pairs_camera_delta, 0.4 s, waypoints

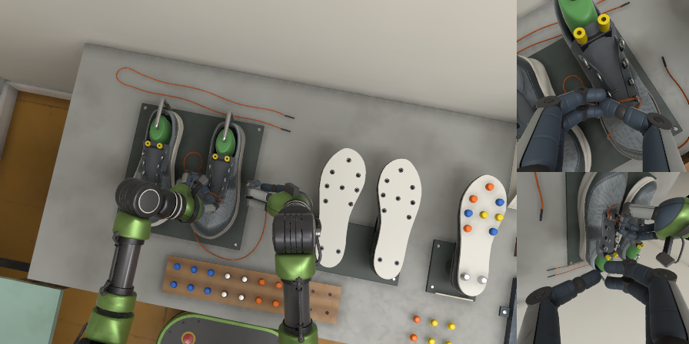R -1 31 1278, -56 -33 76, -82 11 -56, 3, tips 0 -11 129, 12 10 131, -12 9 130. L -127 34 1378, 28 -30 91, 71 71 1, 0, tips 0 4 129, 12 -5 132, -12 -4 131. Base. Camera 1452, -1 -13 -99

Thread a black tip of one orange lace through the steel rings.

R: position x=+1 y=+0 z=+0 rotation rx=-0.1 ry=-0.1 rz=+0.0 grip=+1 thumb thumb_x=+0 thumb_y=+0 thumb_z=+0 index index_x=+0 index_y=+0 index_z=+0 middle middle_x=+0 middle_y=+0 middle_z=+0 | L: position x=+1 y=+0 z=+0 rotation rx=+0.0 ry=-0.1 rz=+0.1 grip=+5 thumb thumb_x=+0 thumb_y=+7 thumb_z=+0 index index_x=+0 index_y=-5 index_z=-2 middle middle_x=+0 middle_y=-6 middle_z=-1 | base forward=+0 left=+0 turn_left=+0.0
